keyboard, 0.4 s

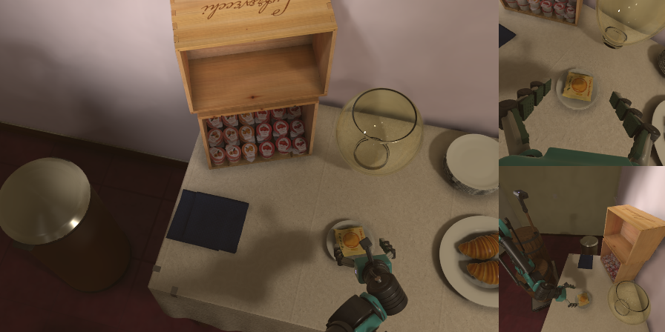R 246 1496 503, -9 71 70, 99 0 12, 110. Camera 2408, -3 89 45, 100 3 0

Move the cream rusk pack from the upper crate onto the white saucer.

> d1 r10 s6 k2
